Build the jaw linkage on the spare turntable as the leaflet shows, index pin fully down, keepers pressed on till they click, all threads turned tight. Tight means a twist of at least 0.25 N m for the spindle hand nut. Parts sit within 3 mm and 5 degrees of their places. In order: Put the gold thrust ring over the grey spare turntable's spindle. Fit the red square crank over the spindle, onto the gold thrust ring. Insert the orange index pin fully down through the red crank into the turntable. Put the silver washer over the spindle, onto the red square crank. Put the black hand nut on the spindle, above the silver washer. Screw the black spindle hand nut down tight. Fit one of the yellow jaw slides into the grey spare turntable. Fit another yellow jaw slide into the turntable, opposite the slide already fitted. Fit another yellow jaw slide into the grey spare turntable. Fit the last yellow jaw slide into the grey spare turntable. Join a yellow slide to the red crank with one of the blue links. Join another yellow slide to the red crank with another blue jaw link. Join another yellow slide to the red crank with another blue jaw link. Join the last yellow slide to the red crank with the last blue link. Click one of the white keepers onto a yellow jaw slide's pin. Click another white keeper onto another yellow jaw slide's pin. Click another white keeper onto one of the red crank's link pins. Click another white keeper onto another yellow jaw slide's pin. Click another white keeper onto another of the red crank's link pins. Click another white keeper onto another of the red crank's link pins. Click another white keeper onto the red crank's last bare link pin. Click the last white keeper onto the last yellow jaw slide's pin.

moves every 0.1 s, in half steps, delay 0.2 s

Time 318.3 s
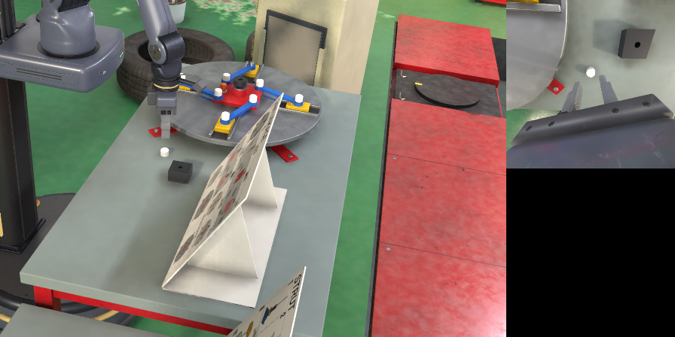C534 R468741631501600501515500401035e443605652

hold
R501500502
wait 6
R497510500
R496524501
R496542501498500501500
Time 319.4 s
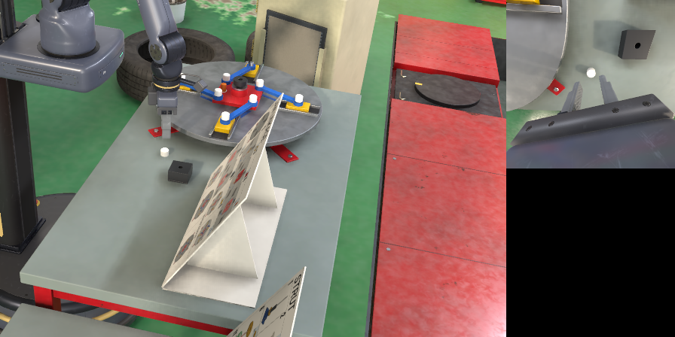C534 R468741631501600500515500401035e443606652

R496552501
R497550500
R497538500
R498526501
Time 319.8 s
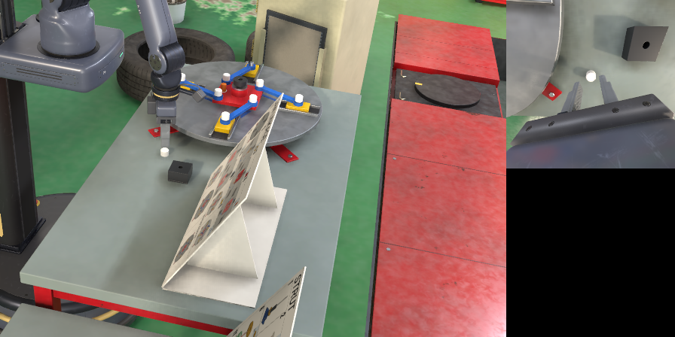C534 R468751631500600500515500401035e449613647

R498516501
R500508500
hold
hold
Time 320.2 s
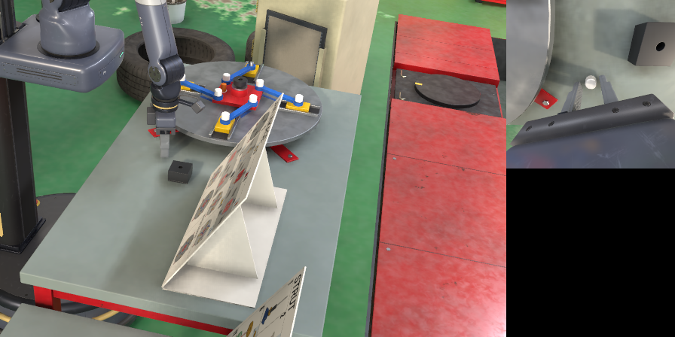C534 R468756631500600500515500401035e451616645

R498498501500500500465
hold
hold
hold
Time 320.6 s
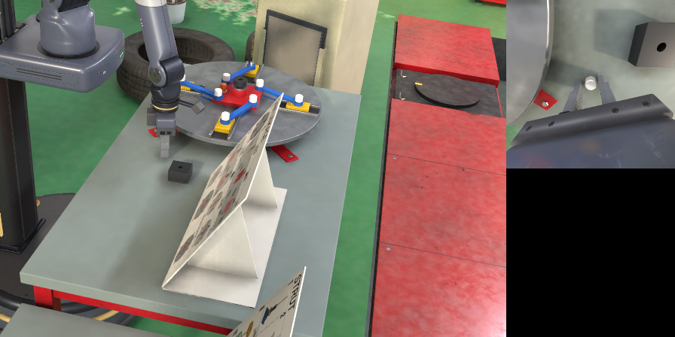C534 R468756631500600500515500401022e451616645

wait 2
R497498500
R499486498
R500470500
R498458501
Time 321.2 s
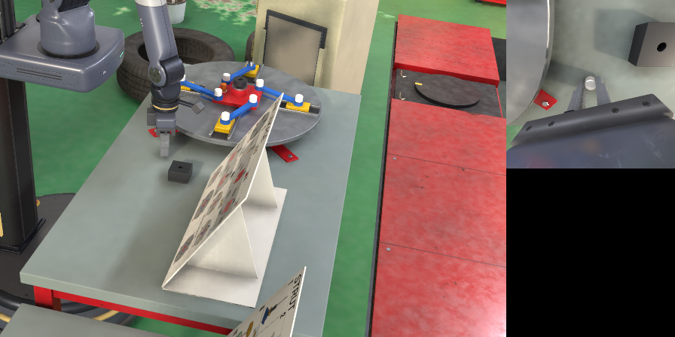C534 R468756631500600500515500401020e451615646

R498454501
R498462501
R500476500
R500488500
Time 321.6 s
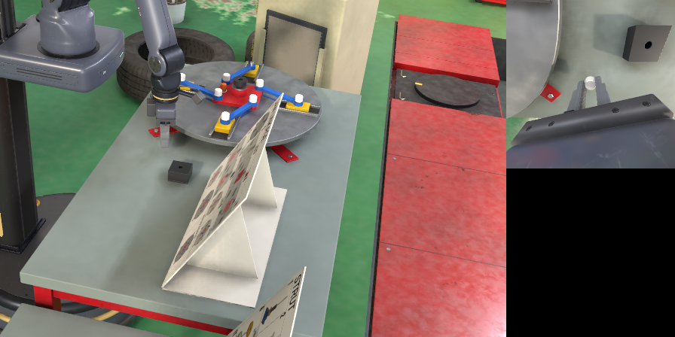C534 R468746631500600500515500401020e446609650

hold
hold
hold
R502488506
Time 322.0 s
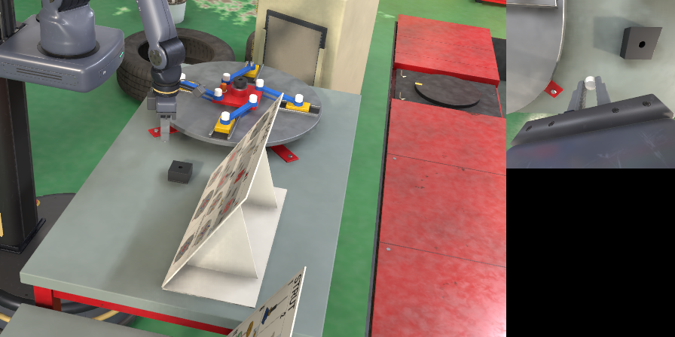C534 R468745631500600500515500401020e445608650

R507474518
R518458540500498500500
R530448563
R543446584501496502500
R549452595501494502500
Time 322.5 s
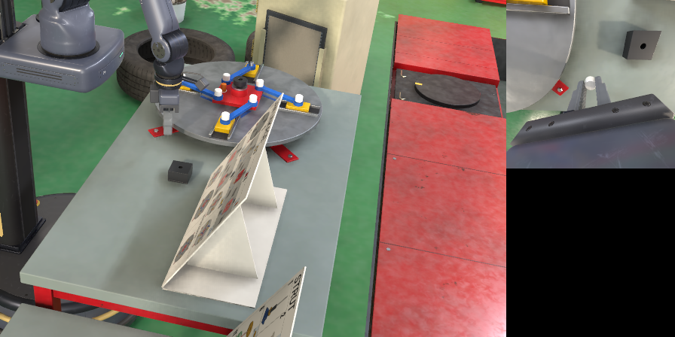C534 R471738637500600500515500401020e443601659

R553462602502494499500
R554472606502494499500
R555480608502494499500
R556486610502494499500
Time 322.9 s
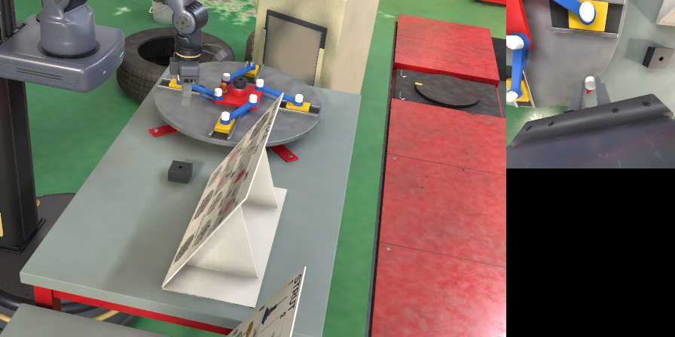C534 R482729658500600499519499402020e444597675

R556492610503492500500
R556496610503492500500
R558500611503494500500
R556504612502494499500
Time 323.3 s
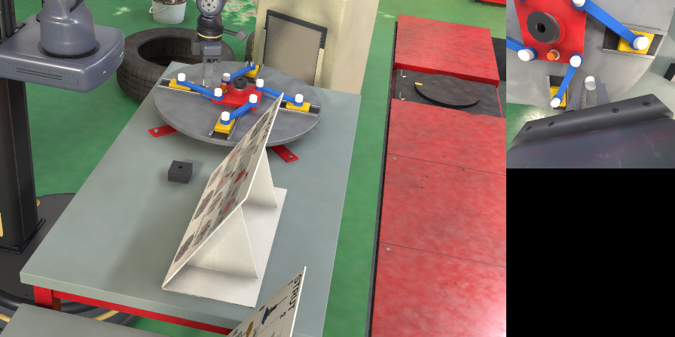C534 R494726681500600499524499403020e448598688

R556506610502494499500
R555506608502494499500
R556508610503494500500
R553508605503494500500
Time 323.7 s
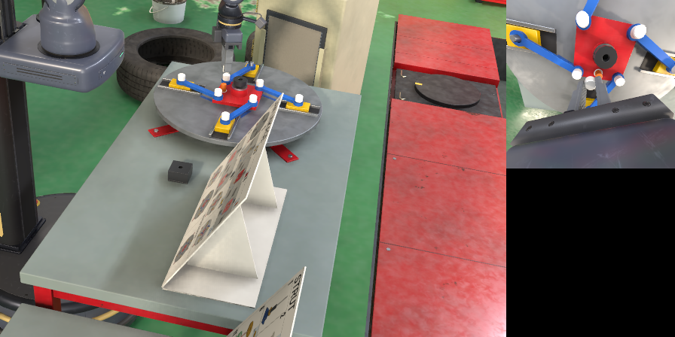C534 R506726705500600499528499404020e455604700

R546508595502496499500
R539510580
R529510559502498499500
R518512537
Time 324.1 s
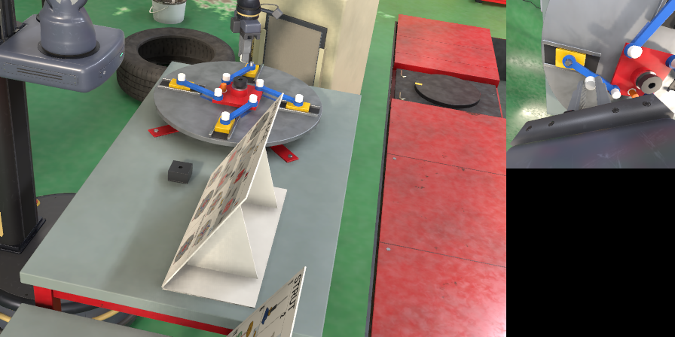C534 R519729729500600500532500405020e461612711

R509514516
R501514504
hold
hold
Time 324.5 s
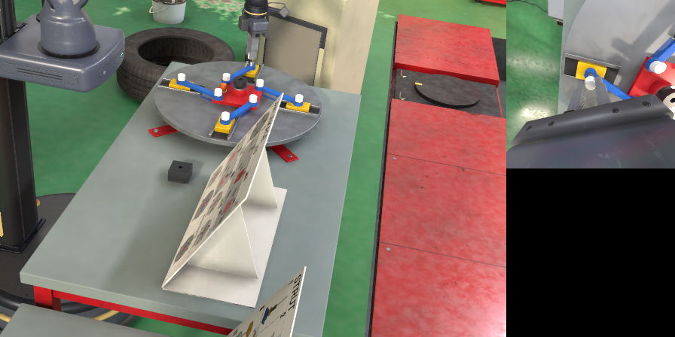C534 R521731734500600500532500405020e463616714

hold
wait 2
R498498494
hold
hold
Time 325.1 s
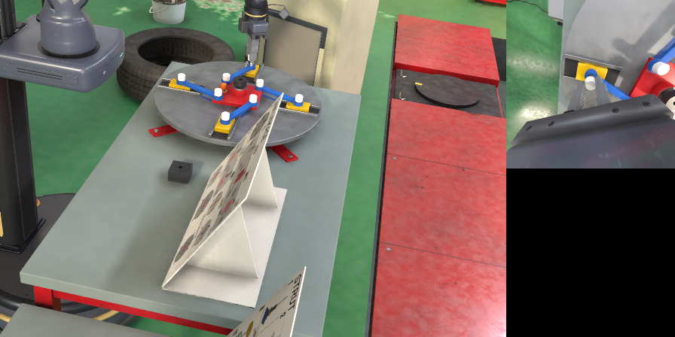C534 R521732734500600500532500405020e463616714

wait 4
R499500498
R500504500
R500506500
R499506498
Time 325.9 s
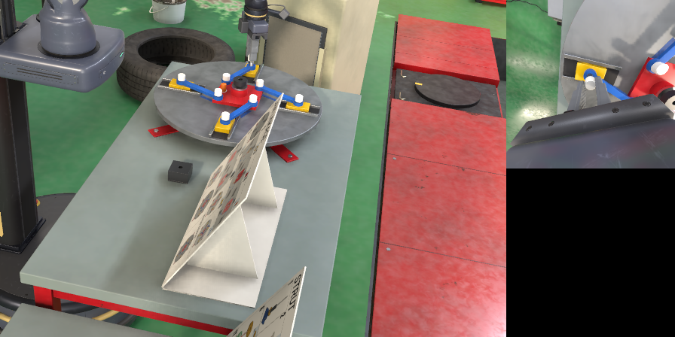C534 R521732734500600500532500405020e464616714

R499506498
R499508498
R497510500
R496510498
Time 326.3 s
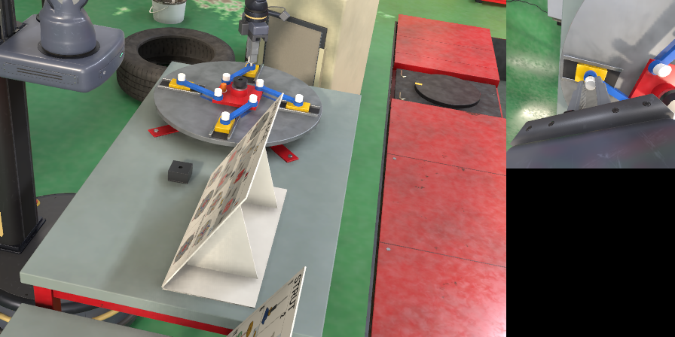C534 R522734734500600500532500405020e465617714

R497510497
R497508497
R497508497
R499512498
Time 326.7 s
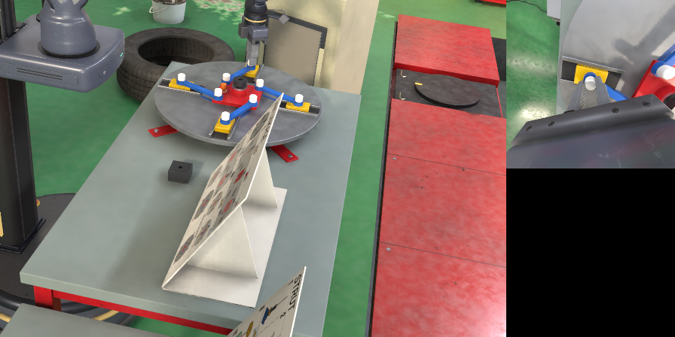C534 R522736734500600500532500405020e465618715

R497514497
R496518498
R496518498
R499500498500500500500
